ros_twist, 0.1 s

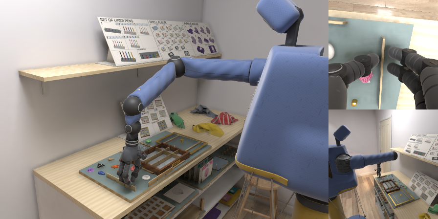R 620 249 70, 1 7 -100, 8 99 7, 14, tips 0 -18 177, 15 17 178, -15 18 178. Base. Camera -80 1105 772, 50 -81 -30, -85 -53 3

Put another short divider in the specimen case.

twist: {linear: {x: 0.003, y: 0.000, z: -0.063}, angular: {x: 0.00, y: 0.00, z: 0.00}}
gripper: {position: 0.014}
thumb: {thumb_x: 0.000, thumb_y: 0.000, thumb_z: 0.000}
index: {index_x: 0.000, index_y: 0.000, index_z: 0.000}
middle: {middle_x: 0.000, middle_y: 0.000, middle_z: 0.000}
cmd_vel: {linear: {x: 0.000, y: 0.000}, angular: {z: 0.00}}
